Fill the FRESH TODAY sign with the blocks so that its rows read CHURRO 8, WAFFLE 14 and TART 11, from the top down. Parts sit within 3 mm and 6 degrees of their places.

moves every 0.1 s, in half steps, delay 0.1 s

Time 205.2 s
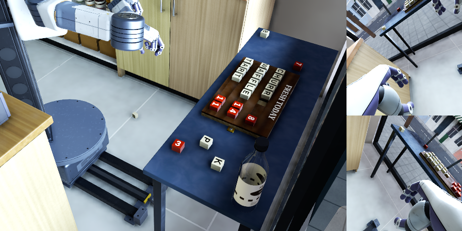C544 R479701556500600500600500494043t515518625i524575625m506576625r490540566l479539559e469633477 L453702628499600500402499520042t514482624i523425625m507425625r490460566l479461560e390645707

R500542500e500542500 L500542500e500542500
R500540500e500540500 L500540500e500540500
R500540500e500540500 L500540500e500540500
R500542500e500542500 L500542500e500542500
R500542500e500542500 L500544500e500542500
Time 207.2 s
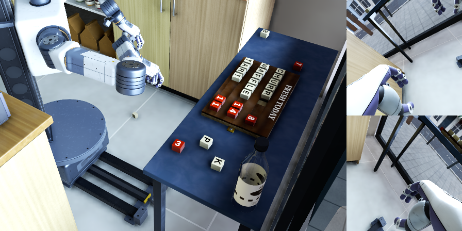C544 R479743556500600500600500494043t515518625i524575625m506576625r490540566l479539559e468675477 L453745628499600500402499520042t514482624i523425625m507425625r490460566l479461560e390687707

R500546500e500544500 L500544500e500544500
R500546500e500546500 L500546500e500546500
R500544500e500546500 L500546500e500546500
R500542500e500544500 L500544500e500544500
R500542500e500544500 L500542500e500544500
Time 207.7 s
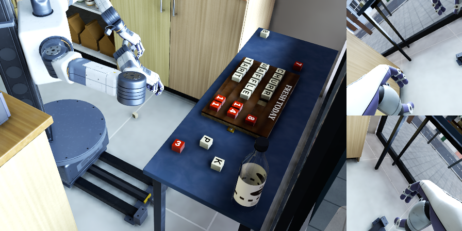C544 R479755556500600500600500494043t515518625i524575625m506576625r490540566l479539559e468686477 L453756628499600500402499520042t514482624i523425625m507425625r490460566l479461560e390698707

R500542500e500542500 L500542500e500542500
R500540500e500540500 L500540500e500540500
R500540500e500540500 L500540500e500540500
R500538500e500538500 L500538500e500538500
R500536500e500536500 L500534500e500536500
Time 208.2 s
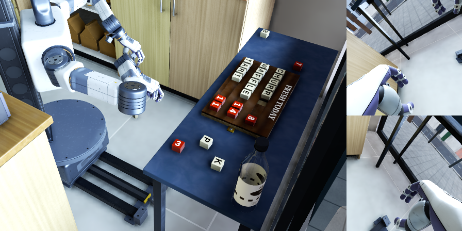C544 R479765556500600500600500494043t515518625i524575625m506576625r490540566l479539559e468697477 L453766628499600500402499520042t514482624i523425625m507425625r490460566l479461560e390709707

R500528500e498532498 L500528500e500532500
R500522500e498526498 L500522500e500526500
R500514500e498518498 L500514500e498516502
hold
L500502500
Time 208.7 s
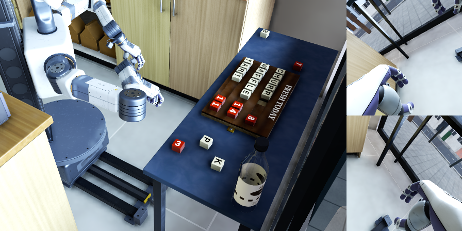C544 R479772556500600500600500494043t515518625i524575625m506576625r490540566l479539559e468704477 L453772628499600500402499520042t514482624i523425625m507425625r490460566l479461560e390716707

hold
hold
hold
L500510502502502498500
L497524506504504499500
L497548512509508495500
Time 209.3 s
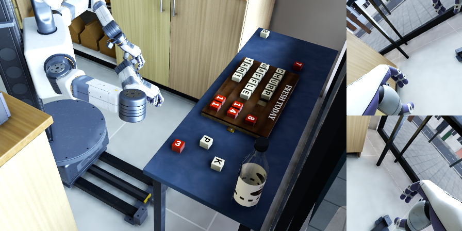C544 R479772556500600500600500494043t515518625i524575625m506576625r490540566l479539559e468704477 L453773628500600501402500520042t514482624i523425625m507425625r490460566l479461560e390716707

L494570517513510494500
L493594525517514490500
L490608529519516490500e480550499
L490618531520520488500e480550496
L490618531520520488500e483548494
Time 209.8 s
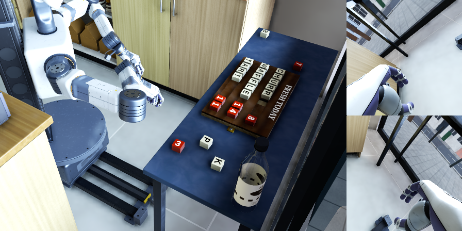C544 R479772556500600500600500494043t515518625i524575625m506576625r490540566l479539559e468704477 L452792634506599512405503530042t514482624i523425625m507425625r490460566l479461560e387725707

L490620531522520489500
L490618531522518489500
L490620531522518487500
L490618531522520487500e488556484
L490618531522520487500e492554481
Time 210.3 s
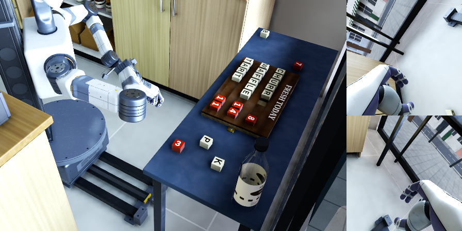C544 R479772556500600500600500494043t515518625i524575625m506576625r490540566l479539559e468704477 L450821642519594528411505546042t514482624i523425625m507425625r490460566l479461560e383739705

L490620533522520489500e495556477
L490618531520518488500e491562473
L490618533522518489500e492564467
L490616531522518487500e493566461
L490616531522518487500e495566457
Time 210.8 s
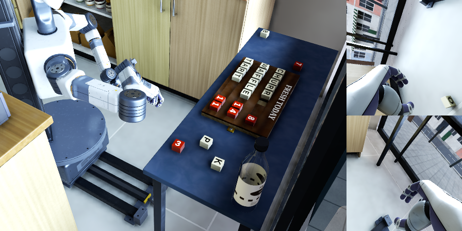C544 R479772556500600500600500494043t515518625i524575625m506576625r490540566l479539559e468704477 L448851651534585540420504560042t514482624i523425625m507425625r490460566l479461560e381754699

L491602527517518490500e497560457
L495584524515514492500e499550460
L496558518511510493500e502536468
L497538510507506495500
L499516506
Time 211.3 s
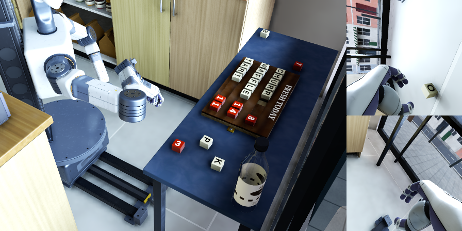C544 R479772556500600500600500494043t515518625i524575625m506576625r490540566l479539559e468704477 L447874657547576546429500571042t514482624i523425625m507425625r490460566l479461560e380767689

hold
hold
L500500500
hold
L500504500502500500500t501498500i500501500m500501500l500500499
L502508500504500499500t501493500i500503500m500503500r500500497l500500498
